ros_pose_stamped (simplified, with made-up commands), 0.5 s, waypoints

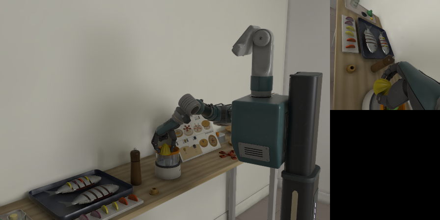R 450 24 156, 8 -11 -99, 81 58 0, 38, tips 15 20 124, 24 73 125, 6 73 125, -10 41 57, -22 41 51. Base. Camera -310 1103 608, 56 -80 -21, -82 -57 -2
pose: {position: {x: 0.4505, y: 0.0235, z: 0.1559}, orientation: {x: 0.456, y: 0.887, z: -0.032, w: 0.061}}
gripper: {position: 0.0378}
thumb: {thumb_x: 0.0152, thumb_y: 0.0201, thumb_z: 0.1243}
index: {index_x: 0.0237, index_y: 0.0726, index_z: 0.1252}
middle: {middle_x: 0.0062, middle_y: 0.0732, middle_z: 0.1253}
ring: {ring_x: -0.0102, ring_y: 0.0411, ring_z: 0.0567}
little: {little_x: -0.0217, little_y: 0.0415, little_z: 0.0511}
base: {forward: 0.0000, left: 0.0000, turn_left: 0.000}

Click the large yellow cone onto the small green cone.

pose: {position: {x: 0.4889, y: -0.0522, z: 0.1667}, orientation: {x: 0.513, y: 0.856, z: -0.036, w: 0.061}}
gripper: {position: 0.0229}
thumb: {thumb_x: 0.0162, thumb_y: 0.0372, thumb_z: 0.1206}
index: {index_x: 0.0226, index_y: 0.0629, index_z: 0.1233}
middle: {middle_x: 0.0060, middle_y: 0.0645, middle_z: 0.1230}
ring: {ring_x: -0.0102, ring_y: 0.0431, ring_z: 0.0557}
little: {little_x: -0.0214, little_y: 0.0417, little_z: 0.0505}
